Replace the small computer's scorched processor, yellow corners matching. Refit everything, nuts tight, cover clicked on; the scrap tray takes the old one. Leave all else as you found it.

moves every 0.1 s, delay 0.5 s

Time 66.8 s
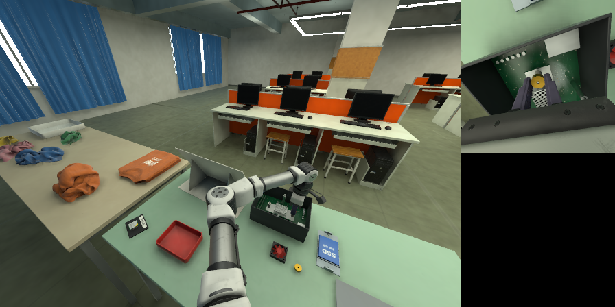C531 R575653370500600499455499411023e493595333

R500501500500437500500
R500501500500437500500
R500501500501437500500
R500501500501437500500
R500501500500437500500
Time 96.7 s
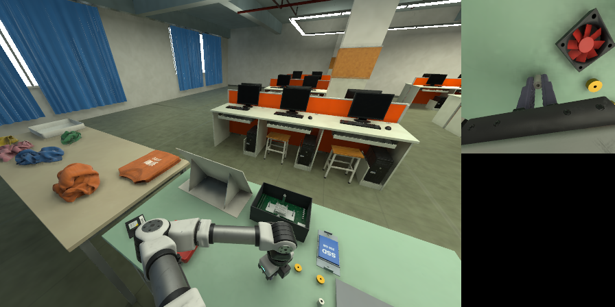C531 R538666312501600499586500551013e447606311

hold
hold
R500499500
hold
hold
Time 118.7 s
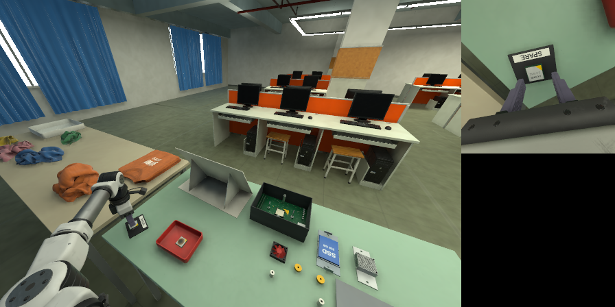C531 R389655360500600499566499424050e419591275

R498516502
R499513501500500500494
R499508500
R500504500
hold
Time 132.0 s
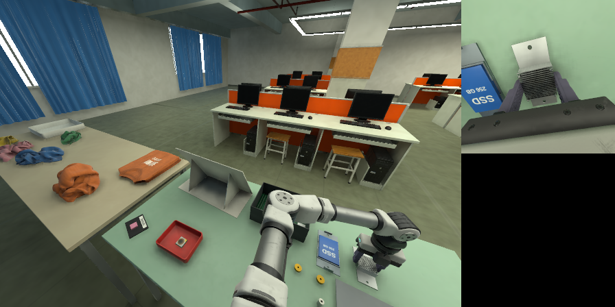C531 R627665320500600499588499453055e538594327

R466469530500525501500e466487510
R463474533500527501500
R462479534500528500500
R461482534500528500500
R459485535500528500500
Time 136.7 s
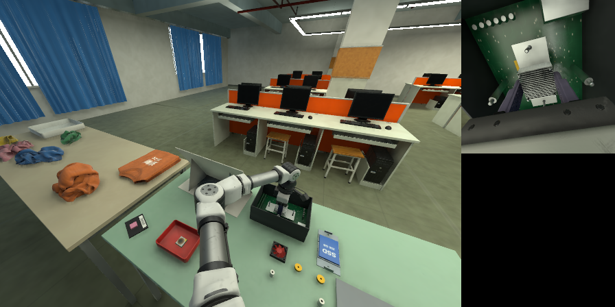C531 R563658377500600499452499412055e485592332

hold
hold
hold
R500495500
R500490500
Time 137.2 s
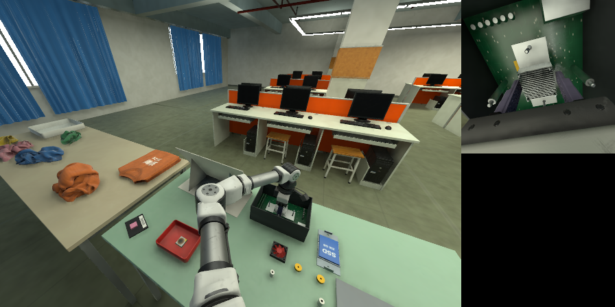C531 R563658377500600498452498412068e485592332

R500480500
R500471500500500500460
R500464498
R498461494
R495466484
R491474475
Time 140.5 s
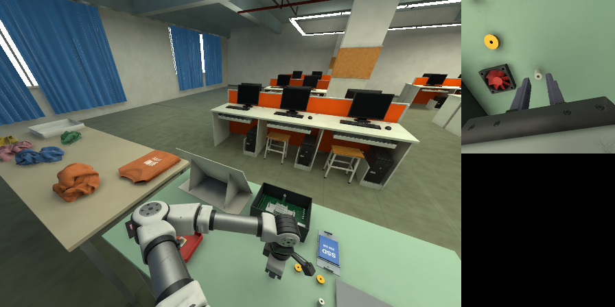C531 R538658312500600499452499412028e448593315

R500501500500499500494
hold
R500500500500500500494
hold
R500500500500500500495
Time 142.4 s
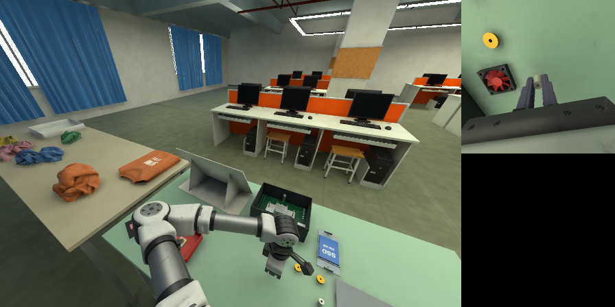C531 R538658314500600499452499412014e448592315

R510488558
R510491558
R510495558
R509499558
R509506556
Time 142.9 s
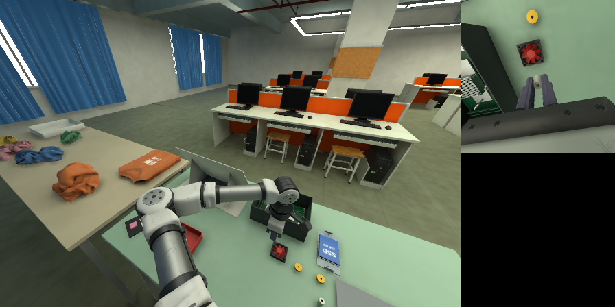C531 R542641336500600498452498412014e454583319

R508511552
R506517540
R503520526
R501519513
R500515505
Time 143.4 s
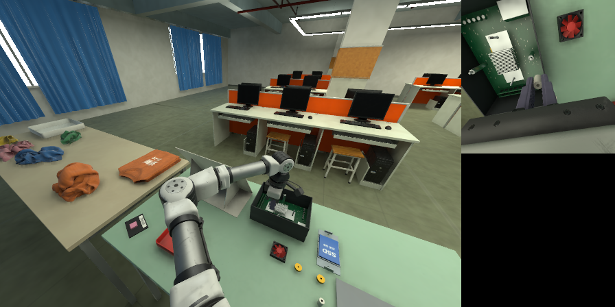C531 R547637366499600498452498412014e467580326

R500509500
hold
hold
hold
R501501500
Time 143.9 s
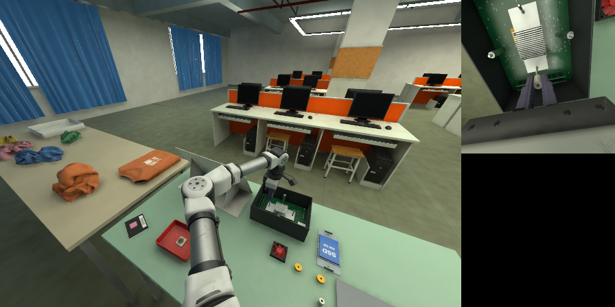C531 R549644384500600498452498412014e477584331

R501502500500500499500
R501504500
R500504500
R500505500
R500505500
R500504500
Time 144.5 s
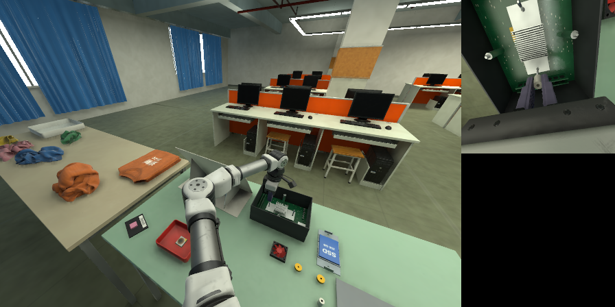C531 R550647384500600499452499412014e478585331

hold
R500500500
hold
R500500500
R500502500
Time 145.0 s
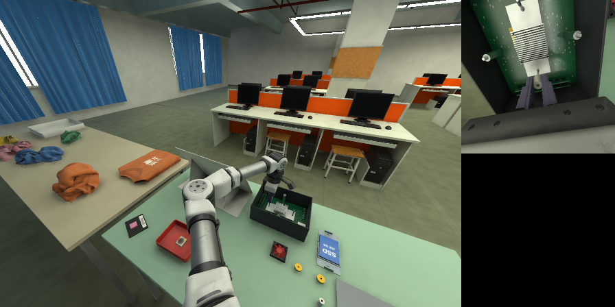C531 R550649384500600499452499412014e477586330

R500505500
R500509500
R500511500
R500513500
R500513500
R500511500
R500509500
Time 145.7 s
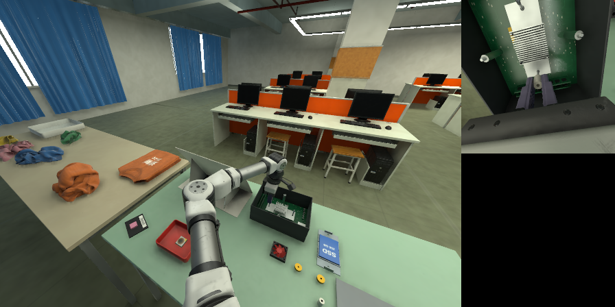C531 R550650384500600499452499412014e477587331

R500507500
R500505500
hold
hold
R500501500500499500512
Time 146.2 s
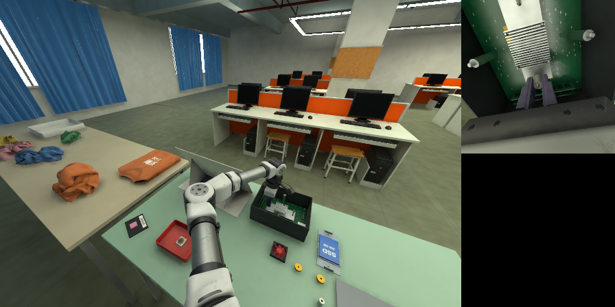C531 R550656384500600499452499412014e478590330

hold
R500501500500500500500
hold
hold
hold
hold
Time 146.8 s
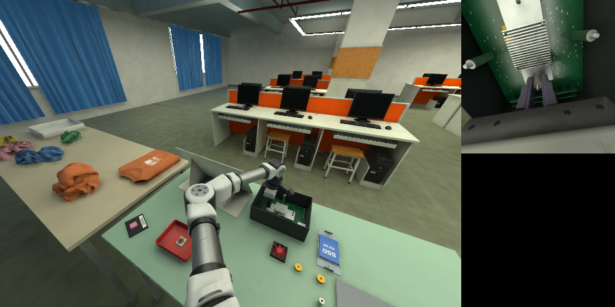C531 R550658384500600499453499412014e478590330

hold
R500495500e499501499
R500489500
R500480500
R500473500500500500503
R501466498
R502464493
R504469483
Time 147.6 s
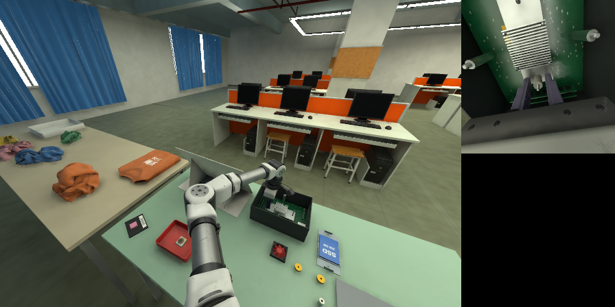C531 R550658384500600499453499412026e478591330

R506476473
R510485461
R512491452
R513499447
R513504446
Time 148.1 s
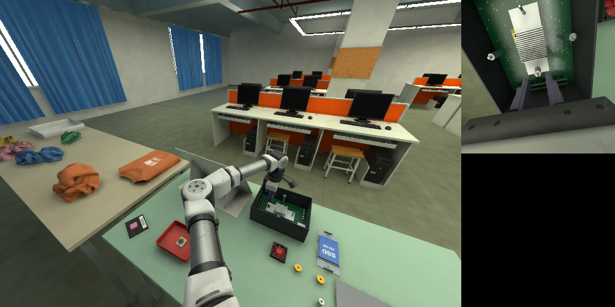C531 R550644383501600499453500412029e477585330

R513508446e497508499
R513510446
R514512446
R514513447
R513514447
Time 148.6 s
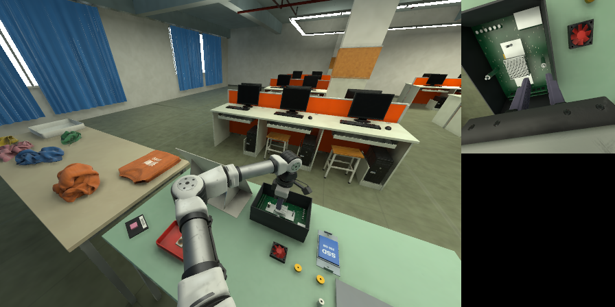C531 R555637363500600500453500412029e471581328

R513515448
R513516448
R513517449
R513518450e524515506
R512518453e524515506
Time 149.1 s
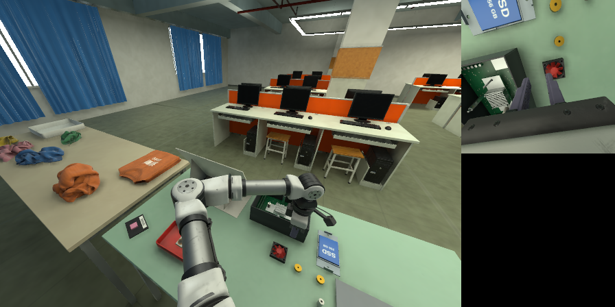C531 R562642335500600500453500412029e472584329

R510516460
R508513468
R505509479
R503507487
hold
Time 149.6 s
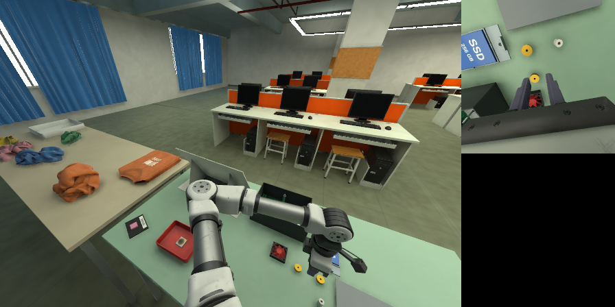C531 R568650308500600500453500412029e481588331

hold
hold
R500500500
R500501500
R499505500
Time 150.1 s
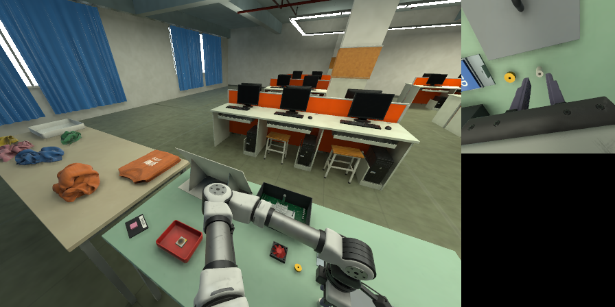C531 R572656294500600499453499412029e490592333

R499509500
R499514500
R499518500
R500517500
R500514500500500500494
R500508500
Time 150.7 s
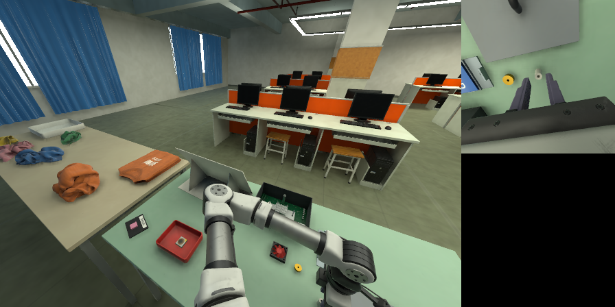C531 R572657293500600499453499412029e490593333

R500504500
hold
R500501500500500500494
hold
R500500500500500500494
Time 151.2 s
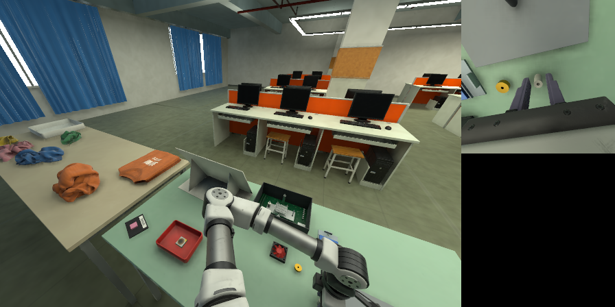C531 R572665293500600499453499412029e490596333

hold
R500500500500500500495
hold
R500500500500500500495
hold
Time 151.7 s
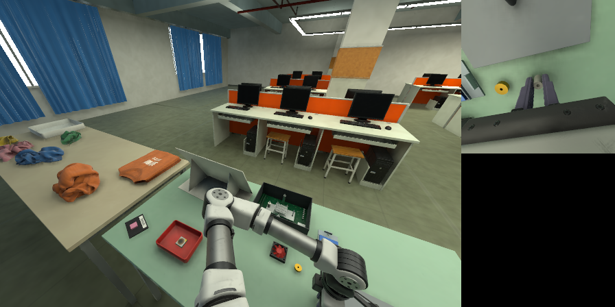C531 R572666293500600499453499412014e490597333

R500499500
R500495500
R500490501
R500481503
R500473507
R501466517e490485501
R501464529
R502467540
R502472547
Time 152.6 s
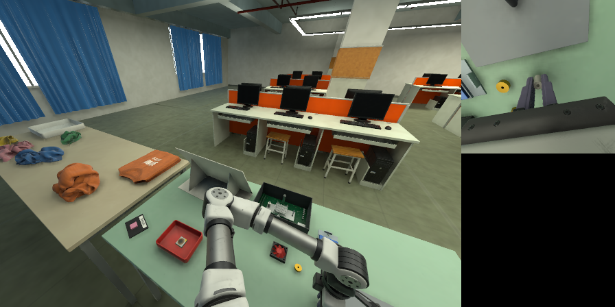C531 R572664293500600499453499412013e490596333

R502477551
R502482553
R503486554
R503489554e499497500
R503492555e504500501
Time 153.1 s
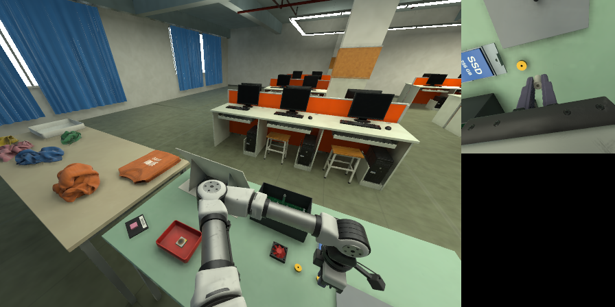C531 R572648305500600499453499412013e486588333

R503495556
R503499556
R502503555
R502507552
R502511546
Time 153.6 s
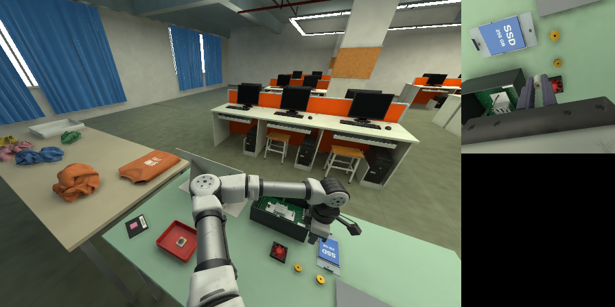C531 R573639329500600498453499412013e483583332

R502516534
R502519521
R501518510
R501513503
R500507500
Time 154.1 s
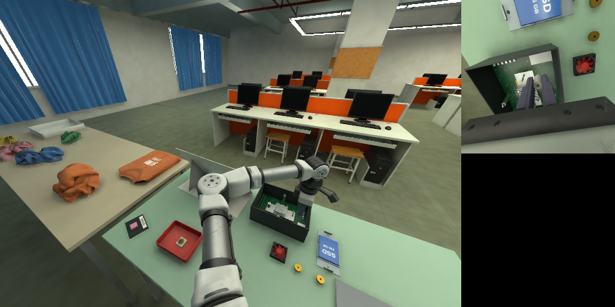C531 R575639360500600498453498412013e489583333

R500503500500499500500
hold
R500500500
hold
R500501500
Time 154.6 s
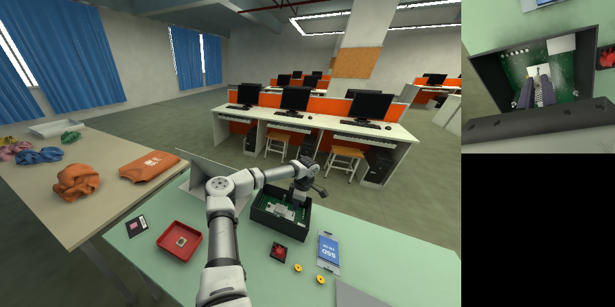C531 R575647370500600499453499412013e493586334

R500502500
R500504500
R500504500
R500505500
R500505500
R500504500
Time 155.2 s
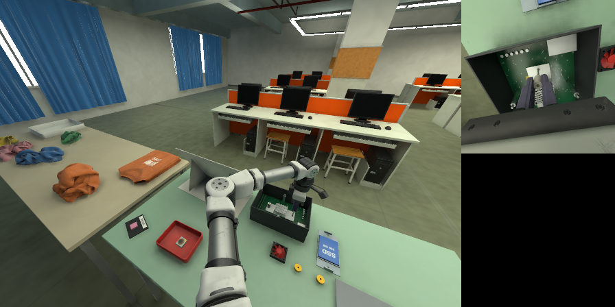C531 R575648370500600499454499411013e493587334

hold
hold
hold
R500502500
R500505500
